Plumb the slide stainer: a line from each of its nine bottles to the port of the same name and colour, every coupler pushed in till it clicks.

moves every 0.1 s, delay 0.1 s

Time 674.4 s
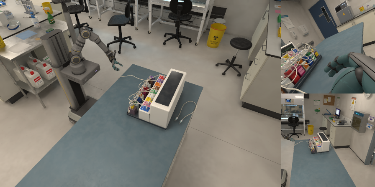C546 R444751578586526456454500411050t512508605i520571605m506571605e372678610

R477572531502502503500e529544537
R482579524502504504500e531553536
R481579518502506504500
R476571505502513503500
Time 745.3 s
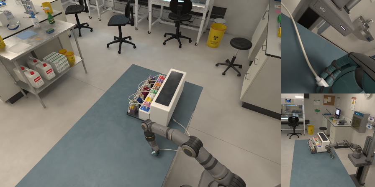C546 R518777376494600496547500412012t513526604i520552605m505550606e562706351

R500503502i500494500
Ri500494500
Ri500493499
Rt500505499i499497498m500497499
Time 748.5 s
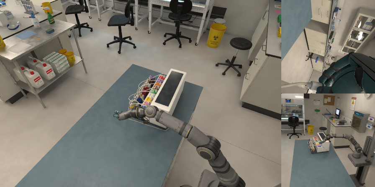C546 R463691397445549567418481446000t513533603i519541604m505545603e573682337

R507431510486520532500
R511434509486519531500t500495503i501501501m501503503
R509454507490513522500t500497503i501500501m500500503
R506474504t500499502m500499502
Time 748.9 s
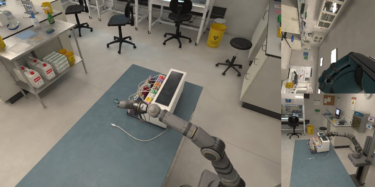C546 R464672400445542572420450467000t513535603i520542605m505543603e576678334

Rt500504500i500499500
R500498501t500503499i499498499m500499499
Rt501509497i498495498m500496498
Rt501511496i498494498m500495497
Rt500503499i500498500m500499500
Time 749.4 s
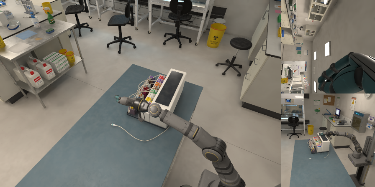C546 R465665400445539574424441475000t513535604i520542605m505542605e577677333

R500498501500501501500t500501500i500499500m500501500
R501495503499503504500t500493501i501507501m500508501
R502490506497508508500t500483501i501517501m501518501
R505485511495513513500t500479500i502522500m500522500
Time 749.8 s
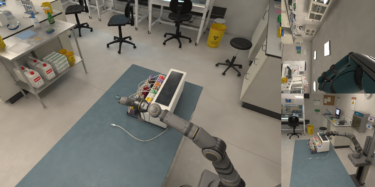C546 R465665401445539574424440475000t513534604i520542606m506544605e576678333

R508481515493519516500i500518500
R514481518491523519500i499511498e486502481
R519485519489526519500e486502482
R525491520486528519500
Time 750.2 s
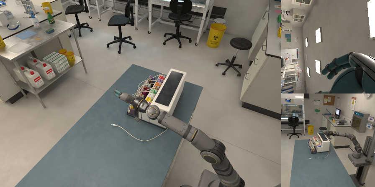C546 R468660405453536580432427492038t513514605i521564606m506565605e574678330

R531499520483529517500
R534508520480529515500
R536516517478528513500
R538522514476527512500
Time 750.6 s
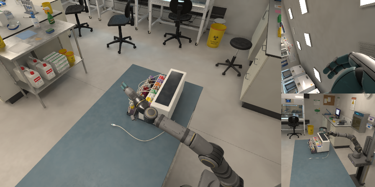C546 R477658411470543585450417524040t513513604i520566605m506566605e572678327

R538527511475527511500
R539530507473526510500
R538534503472525509500
R537536498471524509500
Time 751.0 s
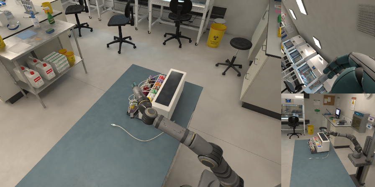C546 R490667415488562577473423558040t513513604i520566605m506566605e571679328

R536537494470523509500
R533537490469522508500
R531536487468521508500
R529535484468519508500
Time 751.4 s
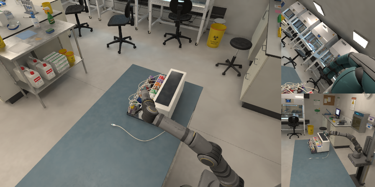C546 R501679413497583555498445583040t513513604i520566605m506566605e571679329

R527532481468518509500
R525527480469517509500
R521522481472515509500
R516516485478512507500
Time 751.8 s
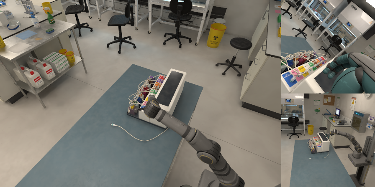C546 R510690406497597524521477595040t513513604i520566605m506566605e571681332

R511511489485508505500
R506505494491504502500
hold
hold
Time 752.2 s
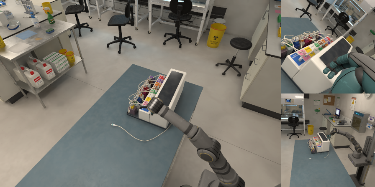C546 R514695401492600504532499595040t513513604i520566605m506566605e572681335

hold
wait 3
R501500501
hold
hold
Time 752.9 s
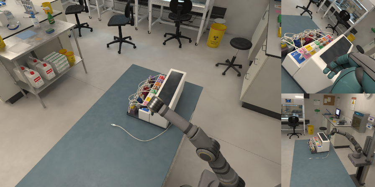C546 R514695401492600503532500595040t513513604i520566605m506566605e572682335

R500500501
hold
hold
hold
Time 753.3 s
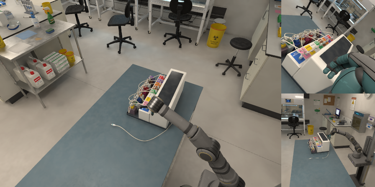C546 R514695401492600503532500595040t513513604i520566605m506566605e572681335

B500499500
B500496500
B499491500
B498485500
B498478500
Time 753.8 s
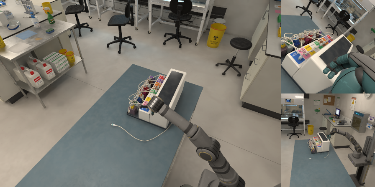C546 R515695402492600503532500595040t513513604i520566605m506566605e572682336

B498472500
B497467500
B496462500
B495456500
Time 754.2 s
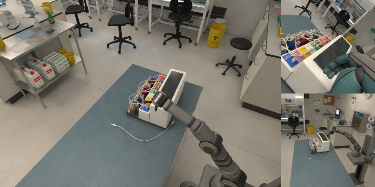C546 R521695411492600503532500595040t513513604i520566605m506566605e578682345

B495451499
B495446499
B495442500
B494438500
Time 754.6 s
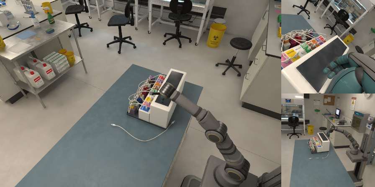C546 R530695424492600503532500595040t513513604i520566605m506566605e589682360

B494434500
B493431499
B493428500
B493425500
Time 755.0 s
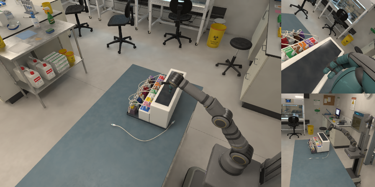C546 R547695447492600503532500595040t513513604i520566605m506566605e604682381

B493422500
B492421499
B492420499
B492419500
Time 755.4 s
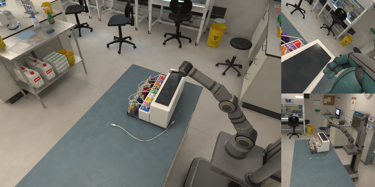C546 R564695473492600503532500595040t513513604i520566605m506566605e622682406

B493418500
B492419500
B492419499
B492420500
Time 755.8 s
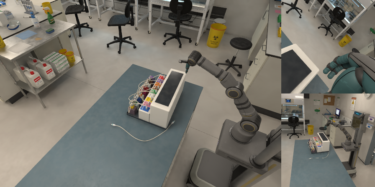C546 R583695499492600503532500595040t513513604i520566605m506566605e640682433

B493421500
B493424500
B493426499
B493428499
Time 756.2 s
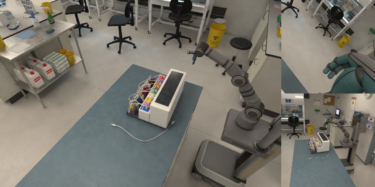C546 R601695525492600503532500595040t513513604i520566605m506566605e658682458

B493431500
B494435500
B494439500
B494443499
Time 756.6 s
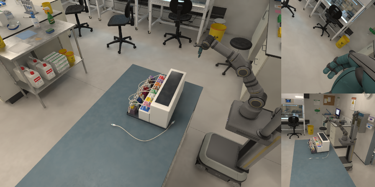C546 R618695548492600503533500595040t513513604i520566605m506566605e675682481

B495447500
B496452500
B496457500
B496462500
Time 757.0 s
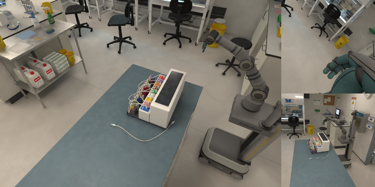C546 R630695565492600503533500595040t513513604i520566605m506566605e687682499

B497468500
B498473500
B498479499
B498485500
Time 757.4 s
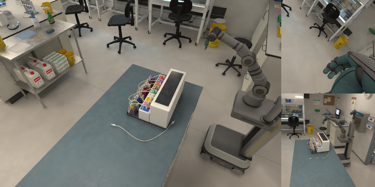C546 R638695576492600503533500595040t513513604i520566605m506566605e695682510

B499492500
B500496501
B500496505
B500492511
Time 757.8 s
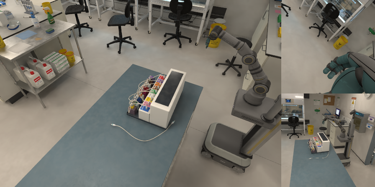C546 R641695580492600503533500595040t513513604i520566605m506566605e697682513

B500486519
B501479526
B501473534
B501468540
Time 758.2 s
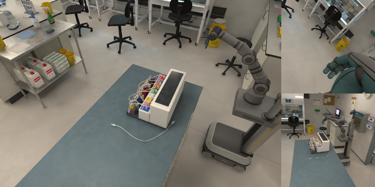C546 R638695579492600503528500596040t513513604i520566605m506566605e698682515

B501464547
B502459553
B503454559
B503449565
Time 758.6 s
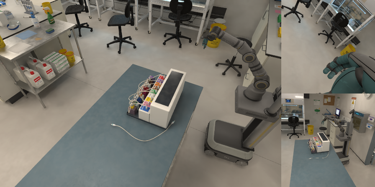C546 R634695577492600502518500598040t513513604i520566605m506566605e700682521

B503446570
B504442575
B504439579
B505436583
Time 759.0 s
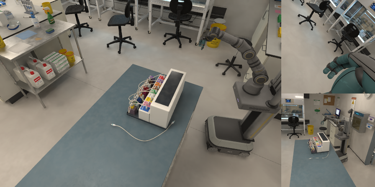C546 R626695573491600500497500600040t513513604i520566605m506566605e702682531

B505434586
B506431588
B506430590
B506429592
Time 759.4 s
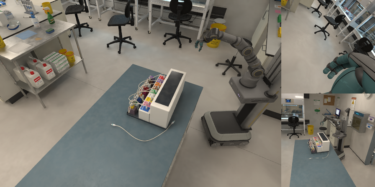C546 R619695568492600498477500597040t513513604i520566605m506566605e702682544

B506428593
B506427594
B506428593
B506429592
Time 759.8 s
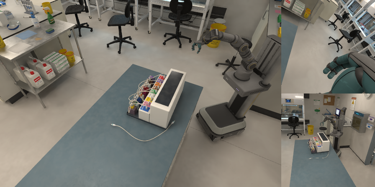C546 R611695558493600496451500587040t513513604i520566605m506566605e698682557

B506430590
B506431589
B505433586
B505436583
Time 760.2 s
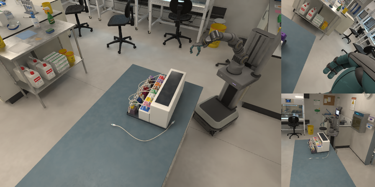C546 R606695548494600494431500572040t513513604i520566605m506566605e691682568

B504439579
B504442575
B503446570
B503450565
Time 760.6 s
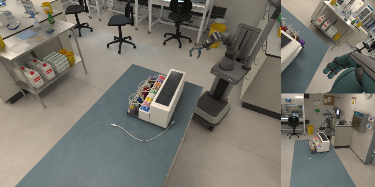C546 R604695538495600493416500555040t513513604i520566605m506566605e683682577

B503454560
B502458554
B502463547
B501469540
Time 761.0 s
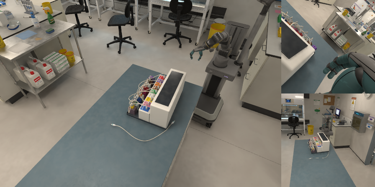C546 R605695531497600492408500540040t513513604i520566605m506566605e676682582

B501474534
B500479527
B500485520
B500491512
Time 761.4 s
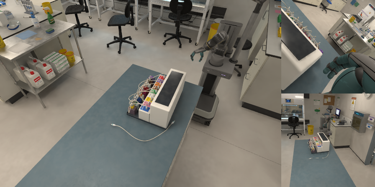C546 R605695526497600492405500531040t513513604i520566605m506566605e671682584

B500496505
B500496501
B500491500
B500484500
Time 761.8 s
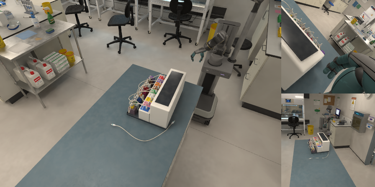C546 R606695525498600492404500529040t513513604i520566605m506566605e670682585

B500478500
B500472500
B500466500
B500460500
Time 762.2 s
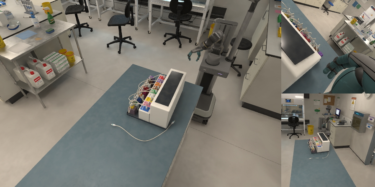C546 R599695529497600492404500529040t513513604i520566605m506566605e663682589

B500455500
B500449500
B500444500
B500439500
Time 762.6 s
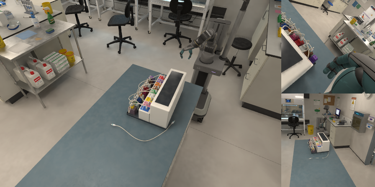C546 R584695537497600492404500529040t513513604i520566605m506566605e647682597

B500436501
B500432501
B500429500
B500425500
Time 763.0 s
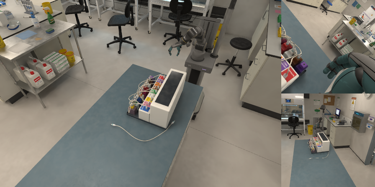C546 R561695548498600492404500528040t513513604i520566605m506566605e625682608

B500423500
B500421501
B500420500
B500419501
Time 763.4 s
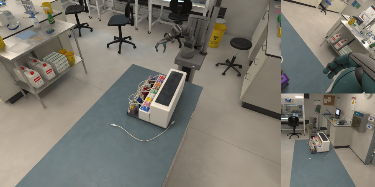C546 R534695562498600492404500528040t513513604i520566605m506566605e598682622

B500419500
B500419501
B501419500
B501420501
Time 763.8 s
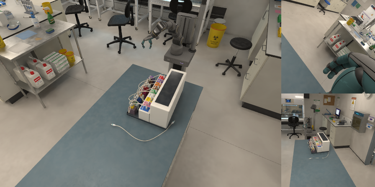C546 R510695575498600492404500528040t513513604i520566605m506566605e570682637

B500422500
B500425500
B500428500
B500431501
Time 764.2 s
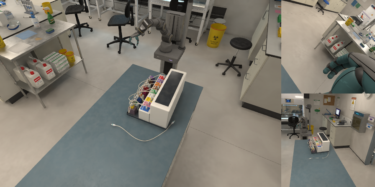C546 R478695591498600492404500528040t513513604i520566605m506566605e542682651

B500434501
B500438500
B500443500
B500448500
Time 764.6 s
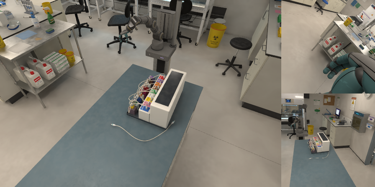C546 R455695603498600492404500528040t513513604i520566605m506566605e519682663

B500453500
B500458500
B500464500
B500470501
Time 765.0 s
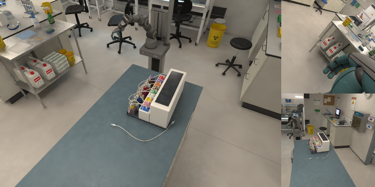C546 R440695611498600492404500528040t513513604i520566605m506566605e502682672

B500476500
B500482500
B500489500
B500495501
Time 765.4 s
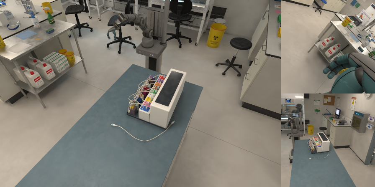C546 R429695616498600492404500528040t513513604i520566605m506566605e493682676

B500496504
B500492509
B500486517
B500479525
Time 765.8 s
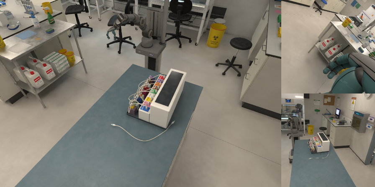C546 R428695616498600492404500527040t513513604i520566605m506566605e491682677

B501473533
B501467539
B502462546
B502457553
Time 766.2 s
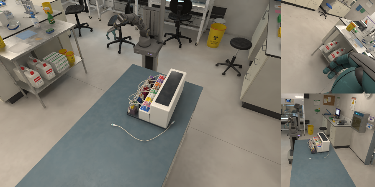C546 R429695613498600492402500519040t513513604i520566605m506566605e486682679

B503451560
B503447565
B503442570
B504439575
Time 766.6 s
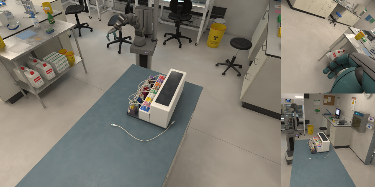C546 R431695607500600492400500503040t513513604i520566605m506566605e477682681

B505435580
B506432583
B505429586
B505427589
